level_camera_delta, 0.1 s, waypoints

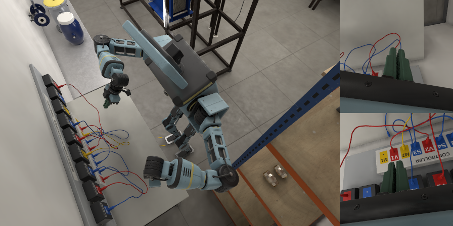R -380 1024 598, -54 79 -29, 47 0 -88, 3. L -81 988 183, -7 100 0, 11 1 -99, 3. Base. Camera 2128, -1 88 47, 100 1 0

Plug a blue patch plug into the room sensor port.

R504616574500507501503 L499500500500500501503 B500500500
